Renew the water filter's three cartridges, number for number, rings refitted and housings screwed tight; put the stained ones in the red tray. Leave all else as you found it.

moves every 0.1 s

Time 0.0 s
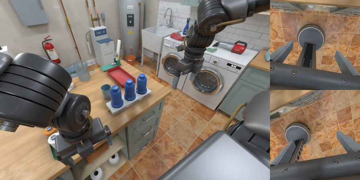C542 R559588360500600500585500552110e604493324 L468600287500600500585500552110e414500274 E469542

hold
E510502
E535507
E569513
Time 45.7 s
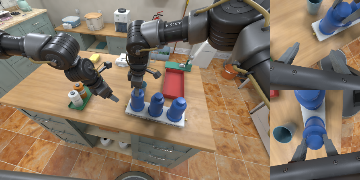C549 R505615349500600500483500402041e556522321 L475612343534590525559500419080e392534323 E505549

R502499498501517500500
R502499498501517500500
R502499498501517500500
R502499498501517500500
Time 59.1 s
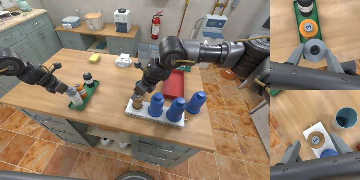C549 R505618350465591524557500582080e588546324 L411627361524591534582500443057e357547291 E505549

L500506500
L500507500
L500506500
L500506500e500499500
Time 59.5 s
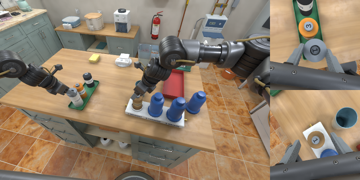C549 R505618350465591524557500582080e588546324 L411630361524591534582500443057e357548291 E505549

L500506499
L500506499
hold
hold
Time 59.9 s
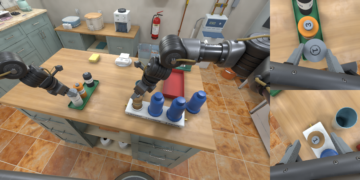C548 R505617350465591524557500582080e588545324 L411630360524591535582500443057e357548292 E505549

hold
R499500500 L500502500500500500511
hold
hold
hold
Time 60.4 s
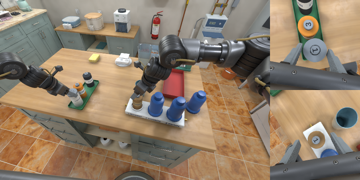C548 R504617350465591524557500582080e588545324 L411631360524591535582500443068e357548291 E505549

R501501500500500500492 L500501501
R501510500 L500506500
R501522499 L500513500
R500533499 L500522500
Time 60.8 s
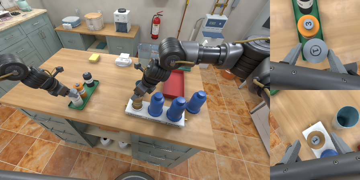C548 R505620350465591524557500582080e588548325 L410633361524591535582500443068e357549292 E505549

R500537500 L501527501
R500536501e501525499 L501526501
R501532500e499519499 L501521501
R500521499 L500512500
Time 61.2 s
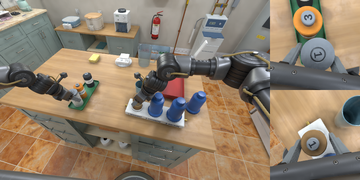C549 R505635350465591524557500582072e588558324 L411644361524591535582500443068e359553294 E505549

R501511499501500500472 L500506499501500500476
R500501500 L500500499
hold
hold
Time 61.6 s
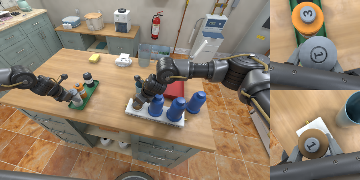C548 R505637350465591524557499582054e587559324 L411645361524590535582500443055e358554294 E505549

hold
hold
R500499500 L500499500
R500489500 L500489500
R500476500 L501475500
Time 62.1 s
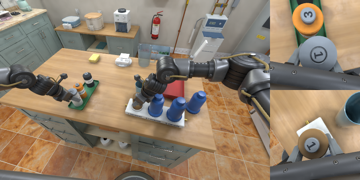C549 R504635350465591524557500582054e587559324 L411642361524590535582500443054e358554293 E505549

R502457501500501500500 L513461498500501500500
R506444503 L530455496500502500500
R517442512500504500500 L550464494500504500500e516480522
R531451523500508500500e523463492 L564480493500505500500
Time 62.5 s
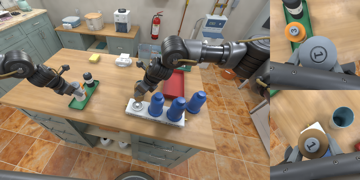C548 R508615353466591526559499580054e590546324 L423628360525590535580500441054e360547296 E505549

R545472534500511501500 L573494492499506501500
R553493540500513501500 L575498492499506500500
R556511542499514500500 L575499491500506500500
R556516543500514500500 L573497491500506499500
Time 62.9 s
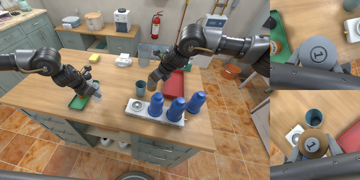C549 R527613367470591530572501569054e600542320 L451627356527591532576500435054e374545312 E505549

R554518542501513500500 L573497490500506500500
R555519541501514500500 L573497490500506500500e560495538
R555519541501514500500 L573497491500506500500e566494535
R556519542500514500500 L573498491500506500500e566495529
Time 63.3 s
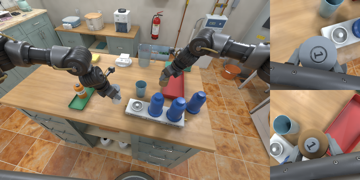C549 R548621384476591535583501555054e608548317 L479627353530591530570500429054e397544328 E505549

R555519541500513499500 L571498491500506499500e565497523
R554518541501514499500 L569498491500506499500
R552517540501514499500 L553501493500505499500
R551517539501513500500e485509508 L536506495
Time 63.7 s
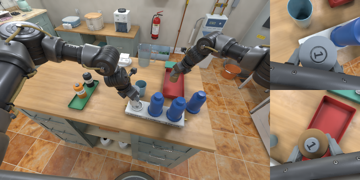C549 R569628399483591538592501539054e607552318 L502627350532591527565500424054e421543335 E505549

R542515532501511500500 L516507497
R531510525501508499500 L505504499
R516505514501505499500 L499501500501500500500
R506501506
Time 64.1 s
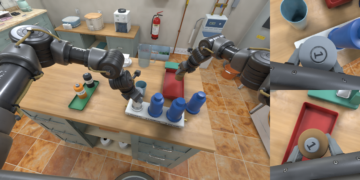C549 R580632408487591540595500530054e601556320 L505630350532590528565500424054e426546336 E505549

hold
hold
L500499499
L500500499
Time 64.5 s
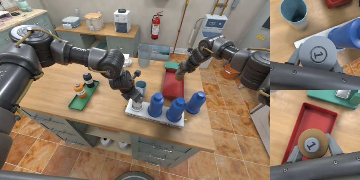C549 R580633408487590541595500530054e600556320 L505630350532590528565500424054e425545336 E505549

L499502499
L500504499
L500506499
L500506498
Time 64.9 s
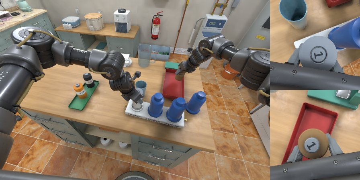C549 R580632408487590541595500530054e600556320 L505631350532590528565500424054e426547336 E505549

L500506498
L500506499
L500506499
L500506499
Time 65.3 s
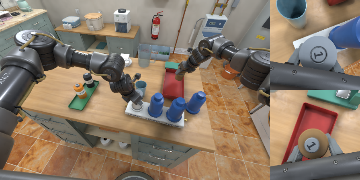C549 R580632408487590541595500530054e600556320 L505634350532590528565500424054e426549336 E505549

L500506499
L500506499499500500500
L500505499
L500505499
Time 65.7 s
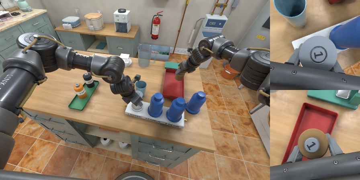C549 R580633408487590541595500530054e600556320 L505636350532591527565500424054e426551336 E505549

L500506499
L499505499
hold
hold
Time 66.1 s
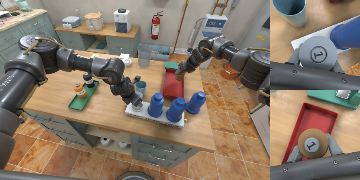C549 R580632408487590541595500530054e600556320 L505638350532590527565500424054e426552336 E505549

L500500499
hold
R500501499 L500500499500500501520
R500511500
R500523500
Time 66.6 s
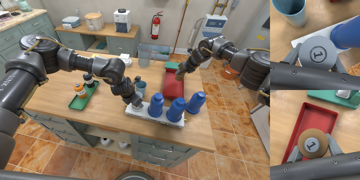C549 R580634408487590541595500530054e600557321 L506638350532591528565501424074e427552336 E505549

R500529501
R499526500
R500518501500500500500
R500513499
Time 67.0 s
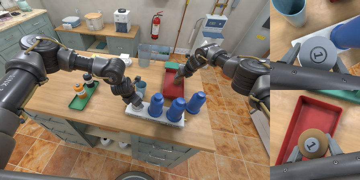C549 R580644408487591540595500530054e597563321 L505638349532591527565500424074e426552336 E505549

hold
R500503499500500500518
hold
hold
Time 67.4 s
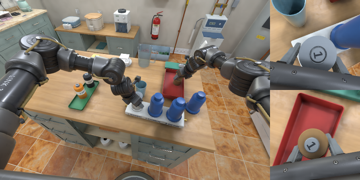C548 R580645408487591540595500531062e595564321 L505638350532591528565500424074e426552336 E505549

hold
R500499500500500500508 L500499500
R500489500 L500489500
R500476499 L500476499
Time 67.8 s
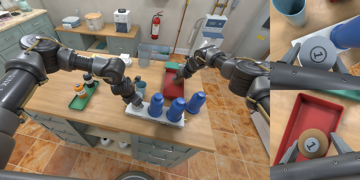C549 R580645408487591540595500531080e596564321 L505637349532591527565500424074e426552336 E505549

R500459498500497500500 L497459498500502500500e494467498
R500451494499493500500 L491451495500504500500e485459495
R501459484497478498500 L474456487500512500500
R501476472495462497500e512472496 L455471478500521500500
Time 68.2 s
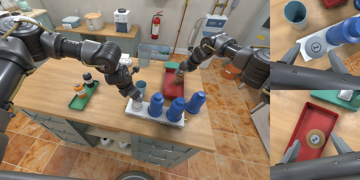C548 R580628406483591538591500541080e601553320 L502620348533591526560500420074e420538335 E505549

R503488464494450495500 L442482473500527500500
R502490463494446495500 L438485472499529500500
R504491462495446494500 L440486472499528500500
R506490462496447493500 L443486473499527500500
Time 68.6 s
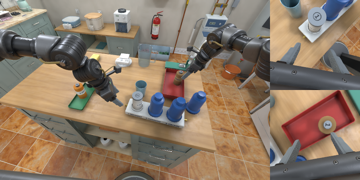C549 R582624393472595515545499589080e603544319 L480614337540591512528500404074e393536324 E505549

R508491462498447492500 L455489477500522500500
R509490462499446492500e494477499 L467491482500516500500
R509491463500446492500e499480497 L481496490499509500500
R509491465501447492500e505480494 L492499496499504500500
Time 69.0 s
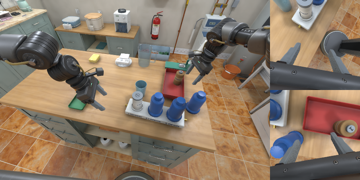C548 R585620379478598496477499597080e602535319 L466610330542591503506501400074e378536314 E505549

R509492466503447493500e512479491 L499500500
R510491467504447494500e517476487
R510490466505447494500e522476483
R509489467506447495500e525479481
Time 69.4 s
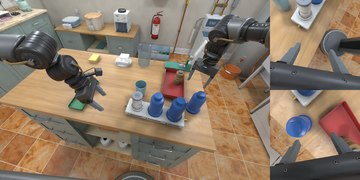C549 R588617366493599491420499560080e608526314 L465610330542591502505500400074e377536314 E505549

R507489468507447497500e528481478
R507491470507449498500e530485476
R506493474506457499500e529492478
R504494481504468500500
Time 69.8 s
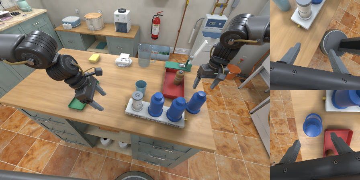C549 R591613354500600498400500498080e619521305 L465610330542591502505500400074e377536314 E505549

R502496490502482501500
hold
hold
hold
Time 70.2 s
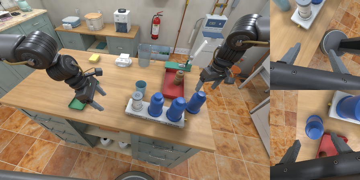C549 R591612352500600500402500481080e622520303 L465610330542591502505500400074e377536314 E505549

hold
hold
hold
R501500499 L501500500
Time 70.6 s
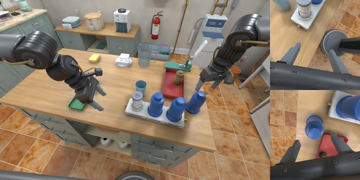C548 R591612352499600500402499482080e622520303 L465610330542591502505500400074e377536314 E505549

hold
hold
hold
R501510500500500499484
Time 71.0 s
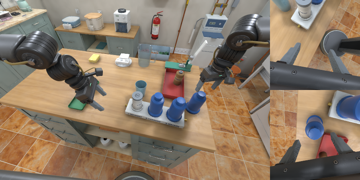C549 R592612352500600500402500482080e622520303 L466610330542591502505500400074e378536314 E505549

R501521501500500499480
R501530501
R500530502
R501525501e502520505
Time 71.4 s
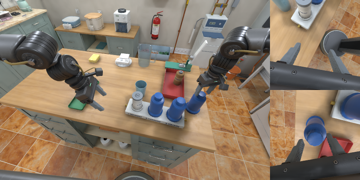C549 R592623352500600500402500482060e622526305 L466610330542591502505500400074e378536314 E505549

R500517500500500500470e504520503
R500508499e503511501
Re502505500
hold
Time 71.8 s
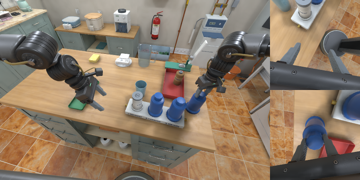C548 R592626352500600500402500482041e623531306 L466610330542591502505500400074e378536314 E505549

R500500499
R501489500
R500473500
R500451500
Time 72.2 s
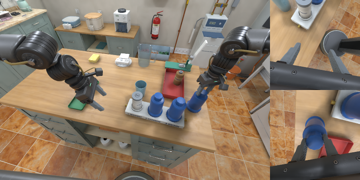C549 R592620352500600500402500482041e623529305 L466610330542591502505500400074e377536314 E505549

R499437498
R498428499500499500500e493453485
R495427499500496500500e485447485
R485430500500488500500e477448487
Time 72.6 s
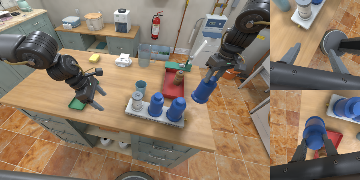C549 R591594352500600500402500479041e621513300 L466610330542591502505500400074e377536314 E505549

R471436499500478500500e467449490
R454451499500464499500e460456496
R441466498500453499500e455465502
R433482498500446500500e456480509
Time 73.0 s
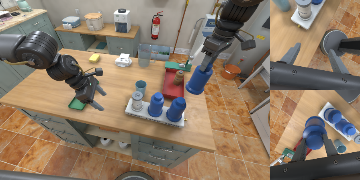C548 R573577352501600500424501435041e607496298 L466610330542591502505500400074e378536314 E505549

R430491498499444500500e456488512
R431497498499444500500e454492513
R430499497499443500500e450491511
R429499497500442501500e447491508
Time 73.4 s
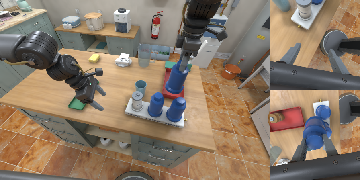C549 R546575350501600500490500400041e589492302 L466610330542591502505500400074e377536314 E505549

R429497497500443501500
R430498498500444501500
R430500498500444500500
R432507498500445500500
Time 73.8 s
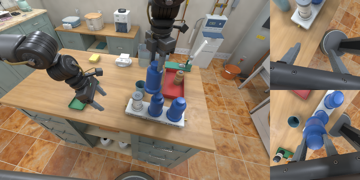C549 R520575350501600500560499420041e567489304 L466610330542591502505500400074e378536314 E505549

R438514498500449500500
R459522498500465501500
R480524499500482501500
R496517500
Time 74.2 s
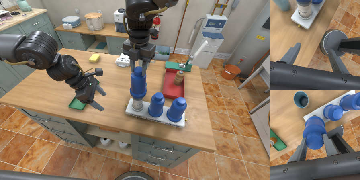C549 R505583349501600500587499451041e552493305 L466610330542591502505500400074e378536314 E505549

hold
R502501500
hold
hold
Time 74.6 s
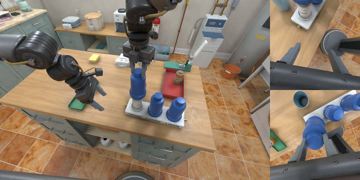C549 R505584349500600500587500451041e551494306 L466610330542591502505500400074e378536314 E505549

hold
R501506501500490500500
R501515501500482500500
R501528501500484500500
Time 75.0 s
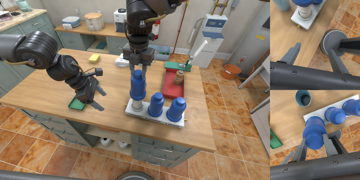C549 R505588349500600500593500464041e551495306 L466610330542591502505500400074e377536314 E505549

R500538500
R500546500500498500500
R500547500
R501541500
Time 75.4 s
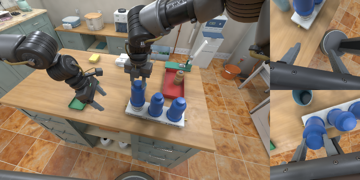C549 R505605349500600500595500468041e550504312 L466610330542591502505500400074e378536314 E505549

R501531499
R501522499
R500515499
R500511499
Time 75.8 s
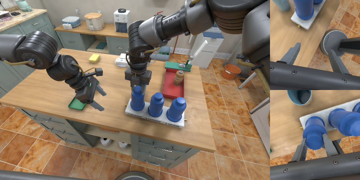C549 R505614349500600500595500468041e549510315 L466610330542591502505500400074e378536314 E505549

R500508500500503500500
R500505500500515500500
R501503501500531500500e507513507
R501503501500549500500
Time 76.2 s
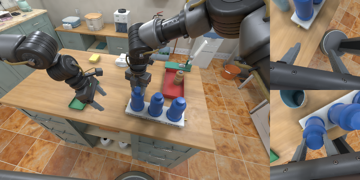C548 R505615349500600500583500445041e550513317 L466610330542591502505500400074e378536314 E505549

R501503501500560500500
R501503501500566500500
R501503501500568500500
R501503501500569500500
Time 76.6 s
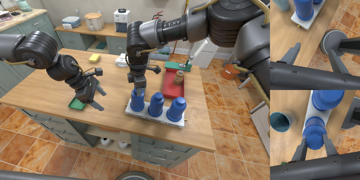C548 R505615349500600500512500401041e554519320 L466610330542591502505500400074e378536314 E505549

R502503501500568500500
R502503501500567500500
R502503501500568500500
R502503500500568500500e505512504
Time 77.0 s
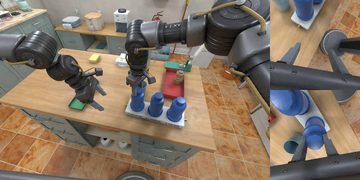C548 R505615350500600500431500428041e556525322 L466610330542591502505500400074e378536314 E505549

R502503500501568500500e502503501
R502503500501568500500e502502501
R502503500501568500500e501502501
R502503500500568500500e500500500
